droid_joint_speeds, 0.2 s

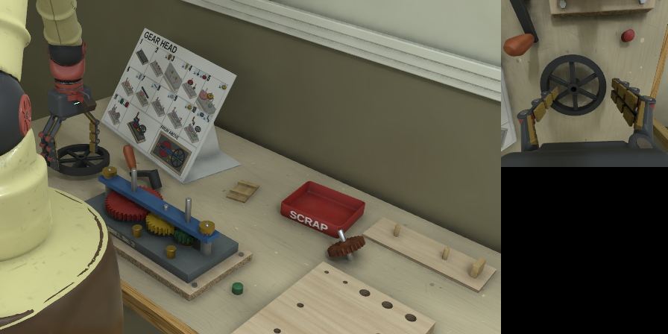R joints -38 42 32 71 0 35 -45, 545 399 53, -1 0 -100, -99 13 1, 112. Torso joints 382. Base. Camera -412 -665 823, 76 44 -48, 54 -84 8

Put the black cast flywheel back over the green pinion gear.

[0.00, 0.07, 0.02, -0.04, 0.00, -0.06, 0.01, 0.15, 0.000, 0.000, 0.000, 0.00]
